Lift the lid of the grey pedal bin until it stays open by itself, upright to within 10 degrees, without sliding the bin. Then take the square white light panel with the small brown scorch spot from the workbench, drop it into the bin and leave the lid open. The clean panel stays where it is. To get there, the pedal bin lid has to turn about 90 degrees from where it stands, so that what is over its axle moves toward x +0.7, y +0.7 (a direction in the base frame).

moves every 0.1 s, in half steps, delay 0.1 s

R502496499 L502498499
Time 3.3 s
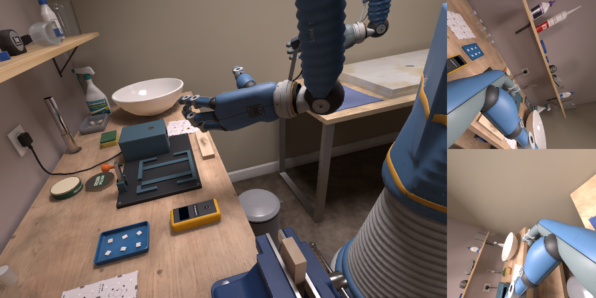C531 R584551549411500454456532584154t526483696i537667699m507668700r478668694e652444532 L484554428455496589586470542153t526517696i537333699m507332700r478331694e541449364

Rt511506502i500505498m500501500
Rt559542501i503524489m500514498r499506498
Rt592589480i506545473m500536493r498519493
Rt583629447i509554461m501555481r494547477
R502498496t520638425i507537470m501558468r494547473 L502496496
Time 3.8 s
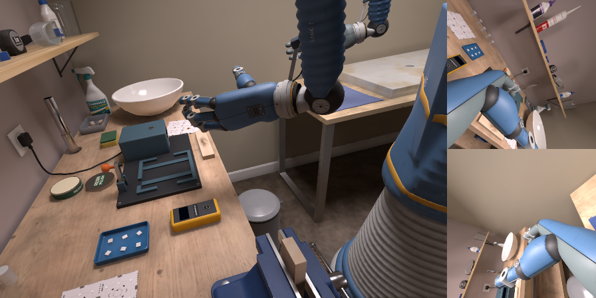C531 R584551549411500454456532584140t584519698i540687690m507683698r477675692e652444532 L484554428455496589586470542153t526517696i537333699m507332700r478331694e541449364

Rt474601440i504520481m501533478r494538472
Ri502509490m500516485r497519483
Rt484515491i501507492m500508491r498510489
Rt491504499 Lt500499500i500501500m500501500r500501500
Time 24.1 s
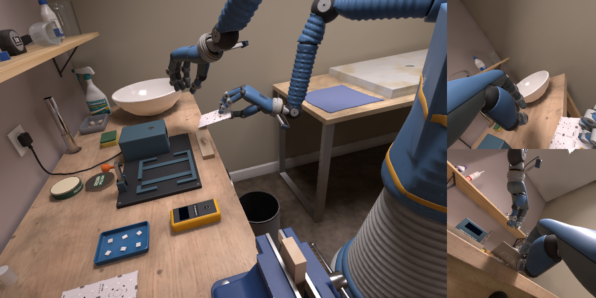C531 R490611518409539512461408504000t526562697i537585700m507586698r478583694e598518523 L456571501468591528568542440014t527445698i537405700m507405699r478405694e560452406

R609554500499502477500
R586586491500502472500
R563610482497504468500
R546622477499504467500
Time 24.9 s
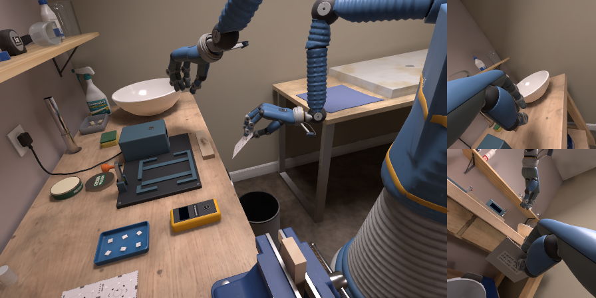C531 R516646514428568515432427508000t526562697i537586700m507586698r478583694e599522525 L456571501468591528568542440014t527445698i537405700m507405699r478405694e560453406

R536624475500504466500
R534626475500504466500
R532628476499506467500
R529628476499506467500
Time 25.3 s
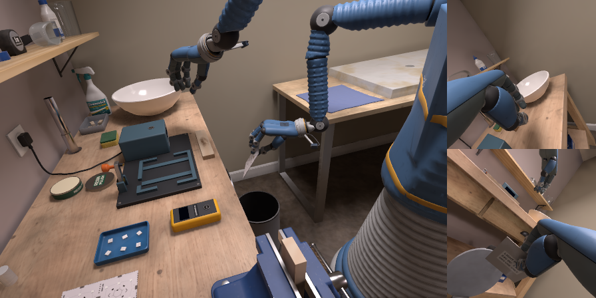C531 R522669510442580516420441510000t526562697i537586700m507586698r478583694e597532521 L456571501468591528568542440014t527445698i537405700m507405699r478405694e560453406

R522628477499504470500
R511626478500502474500t501510497i500491497m500501500
R500626484501502479500
R489622486500502484500
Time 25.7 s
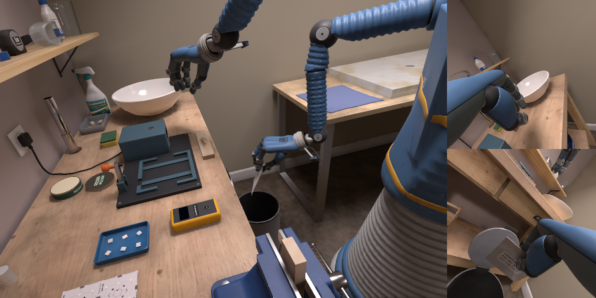C531 R525692507456588516412454512000t526562697i537586700m507586698r478583694e596544516 L456571501468591528568542441014t527445698i537405700m507405699r478405694e560453406

R478620489500502487500m500498499
R475614492501502492500
R479606494501502494500
R488594495
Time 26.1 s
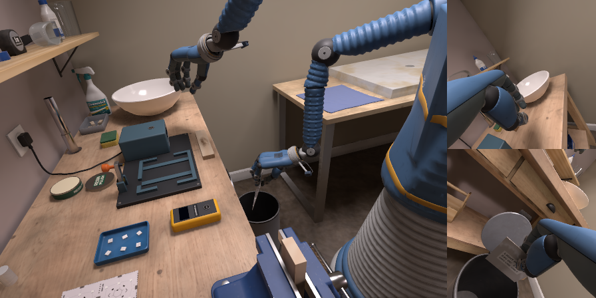C531 R522711506462591516409460513000t526562697i537586700m507585698r478583694e597557511 L456571501468591528568542441014t527445698i537405700m507405699r478405694e560453406

R497584497
R502570499
R503556500501500502500
R501536502
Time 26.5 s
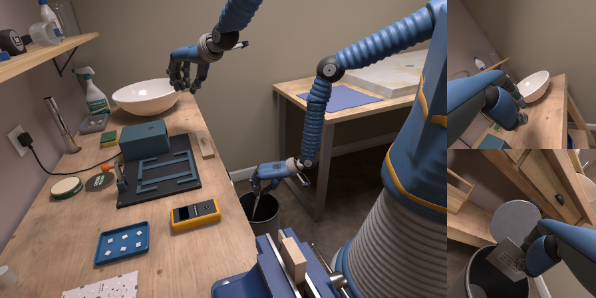C531 R521726505463592516409461513000t526562697i537586700m507585698r478582694e602573507 L456571501468591528568542441014t527445698i537405700m507405699r478405694e560453406

R501516502
hold
hold
hold
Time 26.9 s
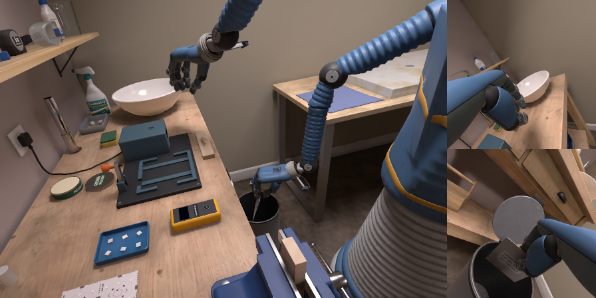C531 R521730505463591517409461513000t526562697i537586700m507585698r478582694e604579505 L456571501468591528568542440014t527445698i537405700m507405699r478405694e560453406

hold
R500494500t500505499i500496499
R500492500t500499500i500499500m500499500r500499500
R500490500t500499500i500501500m500502500r500502500
R502488499t500497500i500503500m500504500r500504500
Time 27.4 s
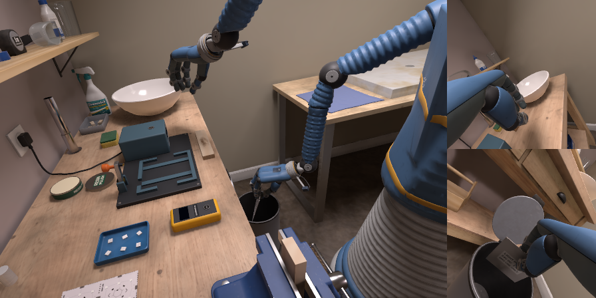C531 R521730505463591517409461513000t526561697i537586701m507585698r478582693e604578505 L456571501468591528568542440014t527445698i537405700m507405699r478405694e560453406

R502488499t500497499i500506500m500505500r500504500
R502488499t500492500i500511500m500509501r500510500
R502486499t500484500i500515500m500515501r500518500
R502480499t500477501i500518500m500523501r500525501
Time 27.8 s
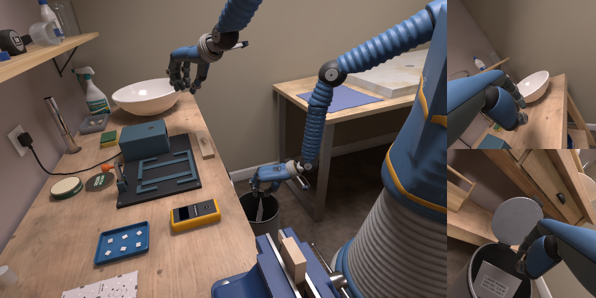C531 R521729505463591517409461513009t526557697i537592700m507591698r478587694e603577506 L456571501468591528568542440014t527445698i537405700m507405699r478405694e560453406

R503464500i500515499m500520500r500517500
R506448501i500513499m500513500r500513500
R514426501m500505501r500508500
R526410500r500506500
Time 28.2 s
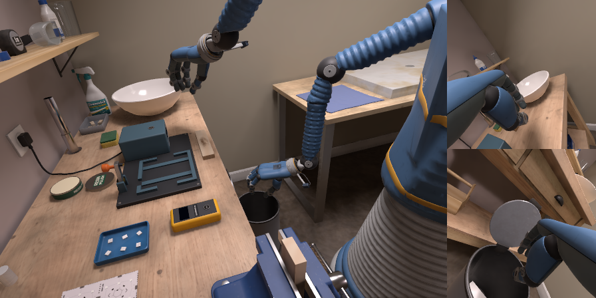C531 R521724505462591517409460513052t526535698i537611699m507614699r478611694e601572507 L456571501468591528568542440014t527445698i537405700m507405699r478405694e560453406

R544402497499500498500e481408539
R563404495497500500500e488410541
R580410493
R589414491496500501500
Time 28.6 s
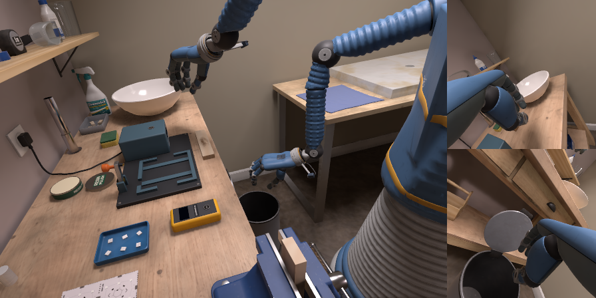C531 R529707505462591517409460513056t526534698i537616699m507616700r478617694e597553514 L456571501468591528568542440014t527445698i537405700m507405699r478405694e560453406

R593416490496500501500
R593420490
R579430492497500500500
R563446495497500500500
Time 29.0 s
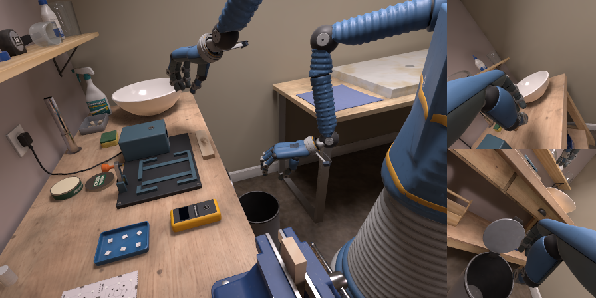C531 R544693503461591515410459514056t526534698i537616699m507616700r478617694e597542519 L456571501468591528568542440014t527445698i537405700m507405699r478405694e560453406

R537468498
R519486498
R504496499499500498500
hold
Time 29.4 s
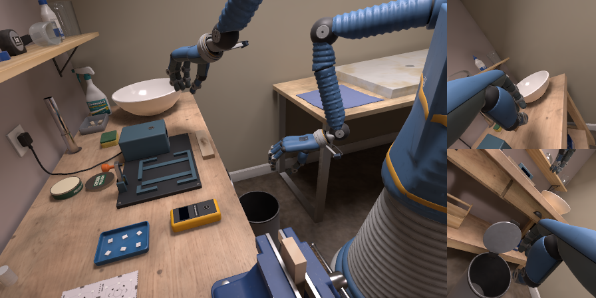C531 R550687503461591514410459514056t526534698i537616699m507616700r478617694e597539521 L456571501468591528568542440014t527445698i537405700m507405699r478405694e560453406

R502496499
hold
L503496497
hold
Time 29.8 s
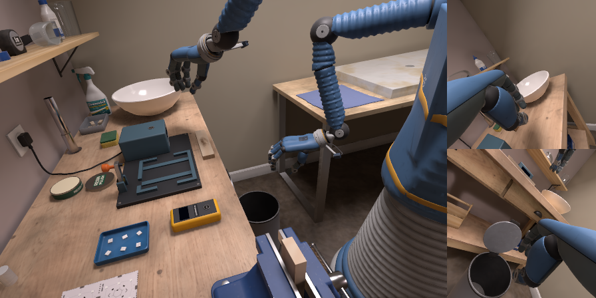C531 R550688503461591514410459515056t526534698i537616699m507616700r478617694e597539521 L456571501468591528568542440014t527445698i537405700m507405699r478405694e560453406

hold
hold
hold
hold
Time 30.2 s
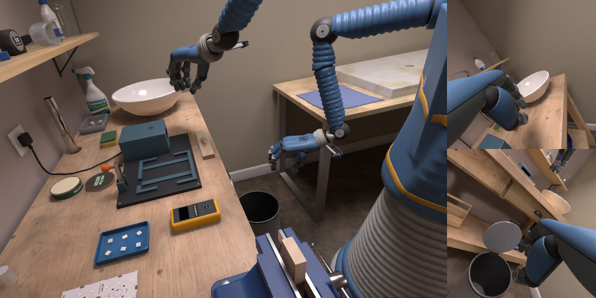C531 R550688502461591514410459515056t526534698i537616699m507616700r478617694e597539521 L456571501468591528568542440014t527445698i537405700m507405699r478405694e560453406

hold
hold
hold
hold
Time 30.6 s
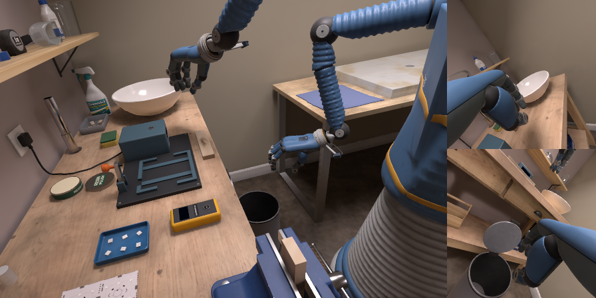C531 R550688502461591514410459515056t526534698i537616699m507616700r478617694e597539521 L456571501468591528568542440014t527445698i537405700m507405699r478405694e560453406

done
